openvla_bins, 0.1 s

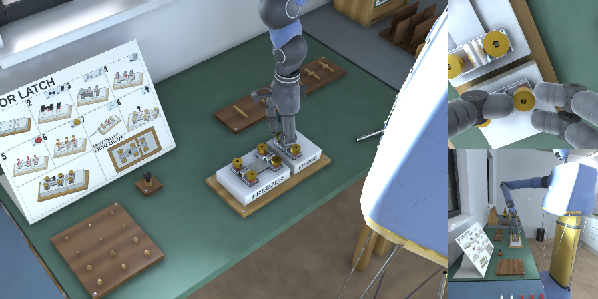R 145 -37 1501, -1 71 70, -19 -69 70, 17, tips 0 -21 157, 15 19 159, -15 19 159. Base. Camera 1111, 1 -71 -71

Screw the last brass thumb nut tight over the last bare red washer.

129 128 128 128 119 119 18 128 128 128 128 127 129 128 127 129 128 128 128
